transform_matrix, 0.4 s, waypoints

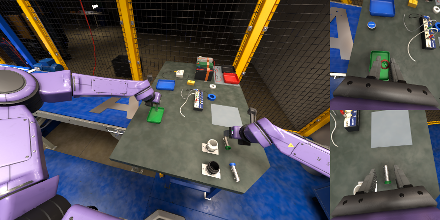R 532 -218 937, 54 7 -84, 12 -99 0, 50. L 633 194 979, 62 -5 -78, -8 -100 1, 25. Camera 130 19 1426, 70 17 -70, 24 -97 0
right matrix: 0.830 0.122 0.544 0.532 0.102 -0.993 0.067 -0.218 0.548 0.000 -0.837 0.937; gripper: 0.050
left matrix: 0.781 -0.076 0.620 0.633 -0.054 -0.997 -0.055 0.194 0.623 0.009 -0.782 0.979; gripper: 0.025

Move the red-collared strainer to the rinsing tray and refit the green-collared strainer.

right matrix: 0.823 0.122 0.554 0.532 0.099 -0.992 0.071 -0.218 0.559 -0.004 -0.829 0.937
left matrix: 0.779 -0.078 0.622 0.636 -0.055 -0.997 -0.055 0.202 0.624 0.009 -0.781 0.953; gripper: 0.000
